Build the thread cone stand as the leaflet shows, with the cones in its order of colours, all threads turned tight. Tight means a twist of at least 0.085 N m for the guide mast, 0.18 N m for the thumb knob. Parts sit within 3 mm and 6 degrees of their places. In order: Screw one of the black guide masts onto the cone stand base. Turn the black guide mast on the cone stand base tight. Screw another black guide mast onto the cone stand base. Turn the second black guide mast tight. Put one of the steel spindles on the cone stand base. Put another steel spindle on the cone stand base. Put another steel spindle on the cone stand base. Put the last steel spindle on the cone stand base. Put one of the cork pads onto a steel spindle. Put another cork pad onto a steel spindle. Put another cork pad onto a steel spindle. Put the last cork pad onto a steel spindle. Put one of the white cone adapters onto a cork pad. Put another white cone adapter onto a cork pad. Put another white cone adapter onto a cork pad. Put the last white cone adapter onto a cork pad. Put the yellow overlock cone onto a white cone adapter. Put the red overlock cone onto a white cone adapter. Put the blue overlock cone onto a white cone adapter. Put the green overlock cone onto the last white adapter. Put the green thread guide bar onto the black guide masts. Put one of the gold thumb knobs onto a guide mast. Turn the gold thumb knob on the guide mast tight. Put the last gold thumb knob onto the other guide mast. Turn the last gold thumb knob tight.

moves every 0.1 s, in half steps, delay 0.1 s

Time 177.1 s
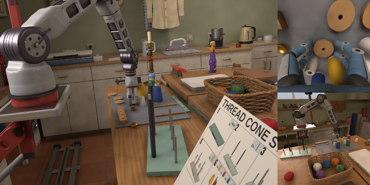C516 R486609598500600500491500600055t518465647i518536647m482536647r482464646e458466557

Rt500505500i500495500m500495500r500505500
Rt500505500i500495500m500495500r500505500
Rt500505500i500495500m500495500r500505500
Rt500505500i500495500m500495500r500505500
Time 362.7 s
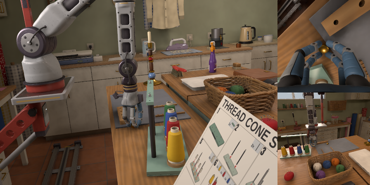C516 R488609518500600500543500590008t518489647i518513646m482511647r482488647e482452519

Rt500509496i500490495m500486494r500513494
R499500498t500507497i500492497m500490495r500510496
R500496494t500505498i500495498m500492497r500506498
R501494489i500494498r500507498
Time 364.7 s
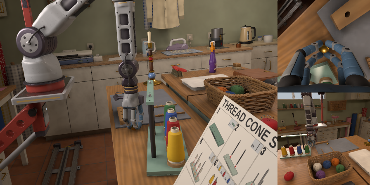C516 R489609513500600500543500590004t519491647i518511647m482508647r482491646e482452514

Rt499492500i500508500m500508500r500491501
Rt499484500i500514500m500517500r500484501
Rt500483500i500515500m500518500r500482500
Rt500486499i500510500r500484500
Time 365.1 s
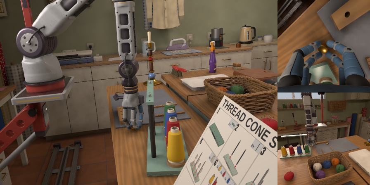C516 R489609513500600500543500590025t518480647i518521647m482518647r482481647e482452514

Rt500495500r500492500
Rt500499500r500498500
Rt500501500
hold
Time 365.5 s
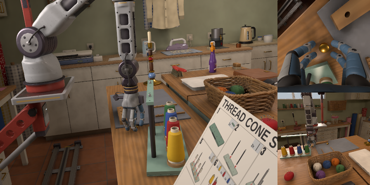C516 R489609513500600500543500590040t518472646i518528647m482528647r482472647e482452514

hold
R500496500t500503500i500497500m500496500r500503500
R500488500t500505500i500495500m500495500r500505500
R500470500500496500500m500495500r500505500
R500454500500488500500t500501500i500498500m500498500r500502500
R500458500500472500500t500505499i500492498m500492498r500508498
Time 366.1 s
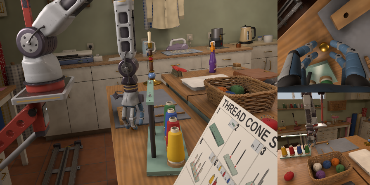C516 R489604513500600500540500592031t518476646i518523647m482523647r482476647e478447514

R500472500500458500500t500501500i500499500m500499500r500501500
R500490500501462502500t500505499i500494498m500493498r500507498
R500500500501476502500t500499501i500502501m500503501r500498501
R502504499500490500500
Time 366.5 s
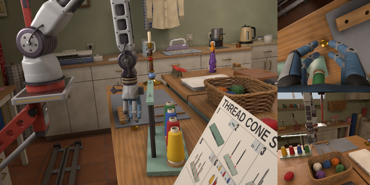C516 R489600513500600500518500598023t518480646i518519645m482518645r482481645e475444515

hold
hold
hold
R498504501
R498510501
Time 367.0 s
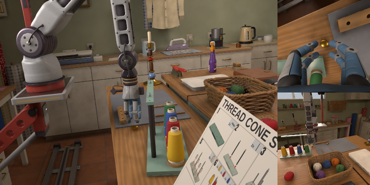C516 R489600513500600500516500599027t518478647i518521647m482522647r482478647e476444515

R498526501
R501540502
R501544502
R500538500
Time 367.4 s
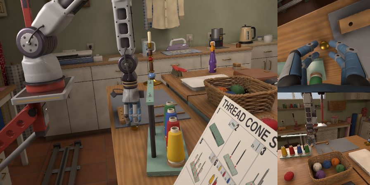C516 R489606513500600500516500599027t518478647i518521647m482522647r482478647e481450514

R500524500500500500500
R502512499
hold
hold
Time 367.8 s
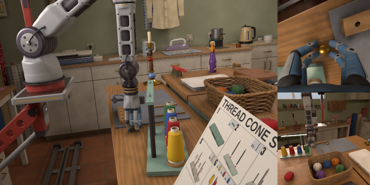C516 R489611513500600500516500599027t518478647i518521647m482522647r482478647e483454513

hold
Rt500504500i500497500m500496500r500503500
Rt500506500i500495500m500495500r500505500
Rt500506500i500495500m500495500r500505500
Rt500506500i500495500m500495500r500505500
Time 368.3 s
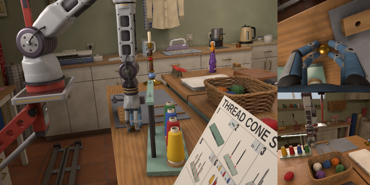C516 R489611513500600500516500599018t518483647i518518647m482518647r482482647e483453513

Rt500506500i500495500m500495500r500505500
Rt500506500i500495500m500495500r500505500
Rt500506500i500495500m500495500r500505500
Rt500501500i500500499m500495500r500505500
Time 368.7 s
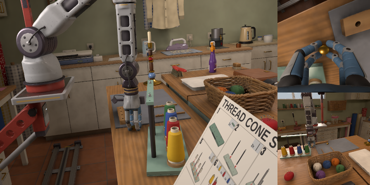C516 R489611513500600500516500599007t518490647i518513647m482512647r482488647e483453513

Ri500501500m500499500r500505500
Rr500506500
Rr500506499
Rt500505498i500496498m500494497r500505497
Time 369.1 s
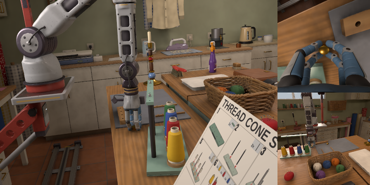C516 R489611513500600500516500599008t518489647i518514647m482512647r482492647e483453513

Rt500509496i500489496m500487495r500510495
Rt500513494i500483493m500482492r500515492
R500498500t500509496i500487495m500487495r500512494
R500494500t500506498i500491497m500492497r500509496
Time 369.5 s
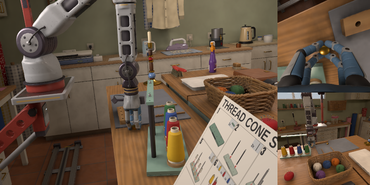C516 R489610513500600500516500599000t519494645i518510645m482506645r482496645e483453513

R500478500
R500452500i500491496
R499422498500498500500t499507497i500490495m500492497
R503392495500496500500
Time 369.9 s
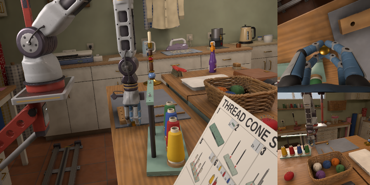C516 R489602513500600500515500599000t519494646i518510646m482506645r482496645e477445514

R505374488500492500500t499508496i500488495m500490496r500511495
R508366481500486500500t499509496i500486494m500488495r500512494
R511366470500478500500t499510495m500487494r500513493
R515368463500472500500i500485494r500513494
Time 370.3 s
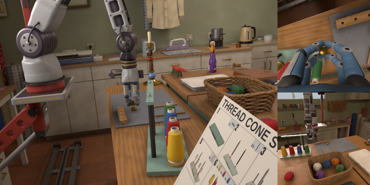C516 R491572508501600500503500600000t519495646i518510645m482505645r482496645e455426516

R519376456501470502500
R522386449499468502500
R525400438498466501500
R529416430500466500500
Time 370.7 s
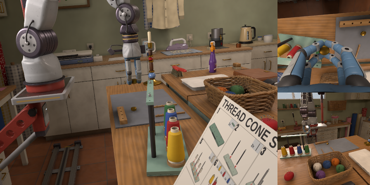C516 R495550497500600500480500598000t519495646i518509646m482505645r482497645e437416515

R535438419500466500500
R540460407500466500500
R545480395498466501500
R549496386498468501500
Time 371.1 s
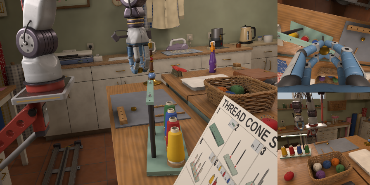C516 R503543481500600501461500592000t519495646i518509646m482505645r482497645e438417509

R550508382498468501500
R550518382500468500500
R544524398500472500500
R532530424498480501500
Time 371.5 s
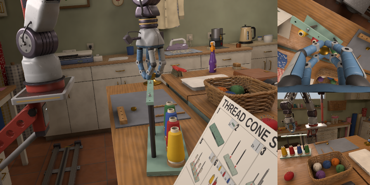C516 R512546458500600501442499581000t519495646i518509646m482505645r482497645e448426496

R519526456498488499500
R510520481i501485493m501488495r501512494
R503510495
hold
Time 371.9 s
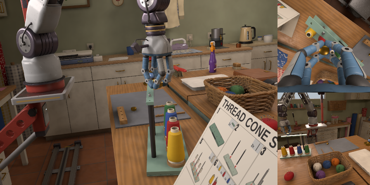C516 R515550452500600500438500578000t519495646i518509646m482505645r482497645e451430492

hold
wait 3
R498500499
R492500494
R479500483
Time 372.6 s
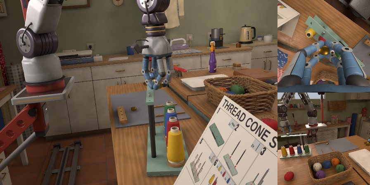C516 R515550452500600500438500578000t519495646i518509646m482505646r482497645e451430492

R470502473i501485492m501488494r501512494
R468504471i501484492m501488494r501512494
R473506476i501485492m501488494r501512494
R481508484i501485493m501488494r501512494
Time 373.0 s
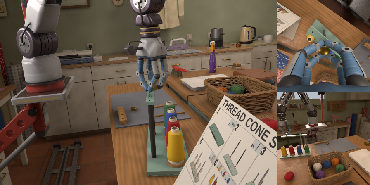C516 R509551447500600500438500578000t519495646i518509645m482505645r482496645e448429489

R490510492i501485493m501488494r501512494
R498512499i501485493m501488494r501512494
R498512499i501485493m501488494r501512494
R500510500i501485493m501488494r501512494
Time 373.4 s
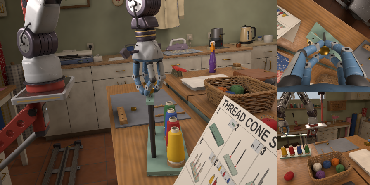C516 R507553445500600500438500578000t519495645i518509645m482505645r482497645e449430488

R500506500i500486494m500487493r500513493
hold
hold
R500504500500526500500
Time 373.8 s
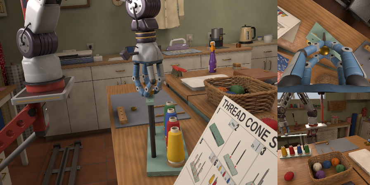C516 R507554445500600500438500578000t519495645i518509645m482505645r482497645e449430488

R500504500500556500500
R500504500500590500500
R500504500500614500500
R500504500500626500500
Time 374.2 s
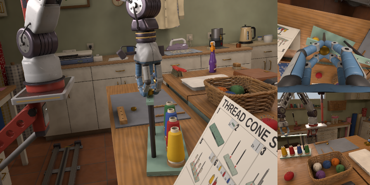C516 R507554445500600500487500599000t519495645i518508645m482505645r482497645e449430488

R500504500501628498500
R502504499501628498500
R502504499500628500500
R502504499500628500500
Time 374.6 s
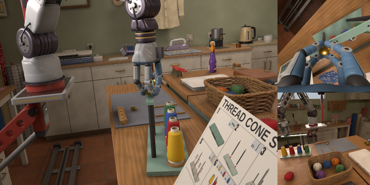C516 R507554445500600500568500573000t519495645i518508645m482505645r482497645e449430488

R502504501499628498500
R502504499499630498500
R502504499500630500500
R502504499500628500500
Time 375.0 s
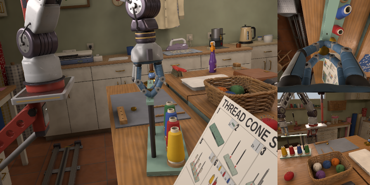C516 R507554445500600500599500483000t519495645i518508645m482504645r482497645e449430488

R502504499499628498500
R502504499499628498500
R504504499500628500500
R504504499500628500500
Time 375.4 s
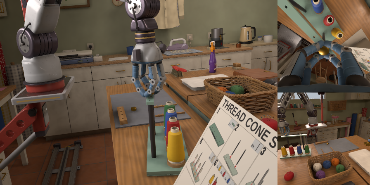C516 R507554446500600500559500420000t519495645i518507645m482504645r482497645e449430488

R504504499500630500500
R504502499499630498500
R504504499499628498500
R504504499500628500500
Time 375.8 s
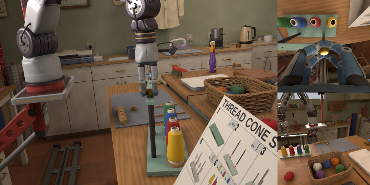C516 R507554446500600500476500403000t519495645i518507645m482504645r482497645e449430488

R504502499500628500500
R504502499500630500500
R503502497499628498500
R503500497499628498500
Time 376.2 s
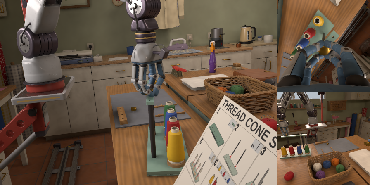C516 R507554446500600500410500457000t519495645i518507645m482505645r482497645e449430488

R501498498500624500500
R501496498500608500500
R501492498500582500500
R501492498500548500500
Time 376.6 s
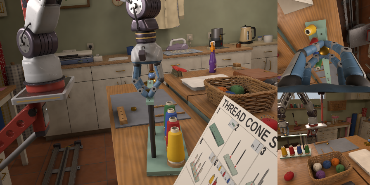C516 R507554446500600500404500528000t519495645i518507645m482505645r482497645e449430488

hold
hold
hold
R501492498499496498500t499508496i500490495m500489495r500510495
R501490498499492498500t499500498i500498498m500498498r500501498
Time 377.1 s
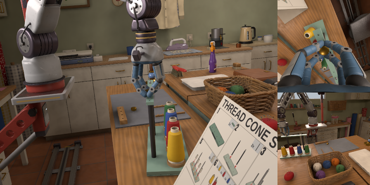C516 R507554446499600500407499536000t519495645i518507645m482505645r482497645e449430488

R501490498499490498500t499491501i500507501m500509501r500490501
R501490498498490501500t499489501i500509501m500512501r500487501
R501490498498490501500t499489502i500509502m500513502r500486502
R500496500500486500500i500506501m500510501
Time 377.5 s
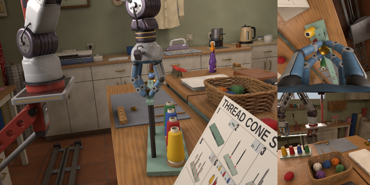C516 R507553445500600500404500530013t518485646i518515646m482514646r482487646e449429489

R500500500500466500500t500498500i500502500r500497500
R500502500500442500500m500501500
R501500502500412500500t500501500m500497500r500501500
R500500500500390500500
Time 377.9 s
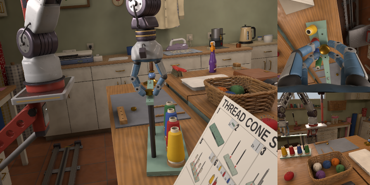C516 R507553445500600500400500501020t518482647i518518646m482520647r482482646e448429489

R500500500500378500500
R500502500501376502500
R500500500501376502500
R500500500500374500500
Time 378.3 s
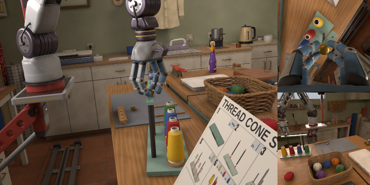C516 R507553445500600500441500420019t518482647i518518646m482518647r482482647e449430489

R500500500500374500500
R500500500500374500500
R500500500500376500500
R498500501500376500500
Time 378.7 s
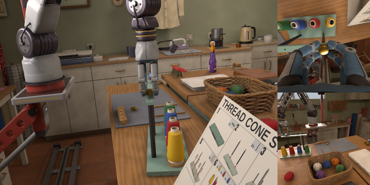C516 R507553445500600500513500401019t518482647i518518646m482517647r482482647e448430488

R500500500500376500500
R500500500500374500500
R500500500500374500500
R500500500498374501500
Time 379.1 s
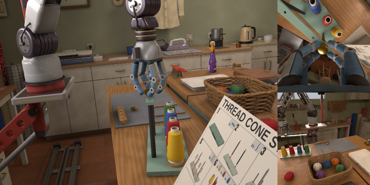C516 R507553445500600500584500445019t518482647i518518646m482517647r482482647e448429488

R500500500498376501500
R500500500501376502500
R500500500501374502500
R500500500500374500500
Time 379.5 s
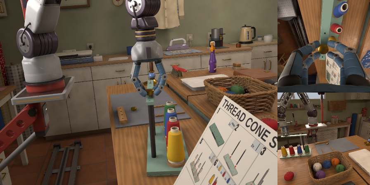C516 R507553445500600500592500539019t518482647i518518646m482517647r482482647e449430488

R500500500500374500500
R500500500500376500500
R500500500500376500500
R500500500498374501500
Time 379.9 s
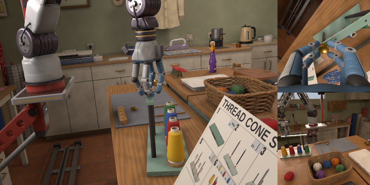C516 R507553446500600500540500591019t518482647i518518646m482517647r482482647e448429488

R500500500498374501500
R500500500500378500500
R500500500500396500500
R500500500500422500500
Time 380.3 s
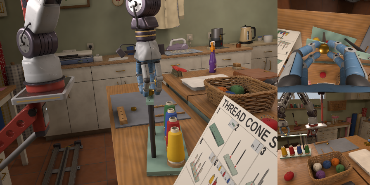C516 R507553445500600500458500591019t518482647i518518646m482517647r482482647e448429488

R500500500498456501500
R500500500500482500500
hold
hold
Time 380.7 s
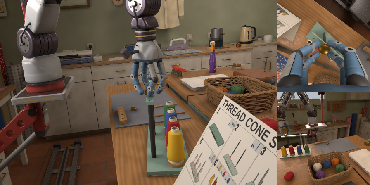C516 R507553446500600500434500575019t518482647i518518646m482517647r482482647e448429489

hold
R500500500500506500500t500504500i500497500m500496500r500504500
R500500500500508500500t500506500i500496500m500495500r500505500
R500500500500510500500t500506500m500495500r500505500
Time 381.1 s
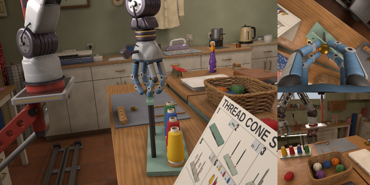C516 R507553446500600500437500577014t518486647i518516646m482515647r482485647e448429489

R500500500500510500500i500496501m500496500r500505500
R500500500500512500500i500499500m500499499r500501499
R500500500500514500500t500506497i500493497m500492497r500507497
R500500500500532500500t500507497r500507497
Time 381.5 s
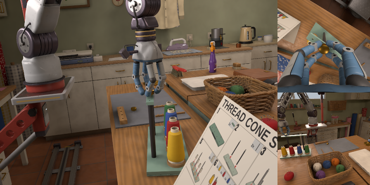C516 R507553445500600500443500582008t518489647i518513646m482511646r482489646e448429489

R500500500500556500500t500506497
R500500500500588500500t500505498i500494498m500493497r500505498
R500498500500610500500t500505498i500493497m500492496r500505498
R500498500500622500500
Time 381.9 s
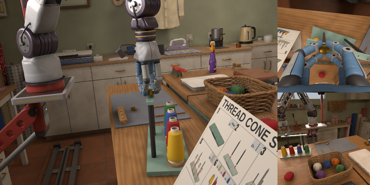C516 R507553445500600500505500600004t519491646i518511645m482509645r482492645e448429489

R502498499500626500500i500493497m500492496r500506497
R502498499500626500500t500506497i500492497m500491496r500507497
R502498499500626500500t500507496i500491496m500490496r500508496
R500498500499626498500
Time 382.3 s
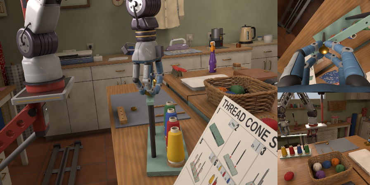C516 R507553445500600500573500569003t519491646i518510645m482508645r482492644e449430489

R500498500499626498500t499508496
R502498499501626498500t499509496i500490495m500490495r500510495
R502498499502624499500t499510496i500488495m500488495r500511495
R502498499500624500500r500512495
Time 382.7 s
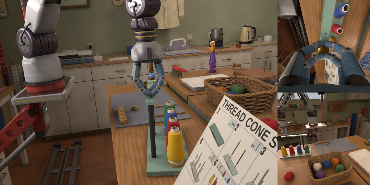C516 R507553445500600500599500489002t519491645i518509644m482508645r482493644e448430488

R502498499500626500500
R502498499499626498500i500490495m500490495
R502498499499626498500t499509496i500492496m500491496r500510495
R502498499499626498500t499508497i500493497m500492497r500509496
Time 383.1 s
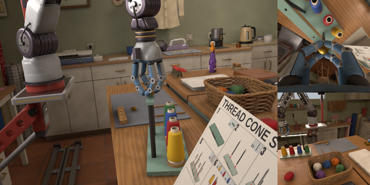C516 R507553445500600500556500417002t519491646i518509645m482507645r482493644e449430488

R502498499500626500500i500494497m500493497r500508497
R502498499500626500500t500507497m500493497r500507497
R504498499499624498500i500495498m500494497r500506497
R502498499499624498500t500506497i500496498m500495497r500505497
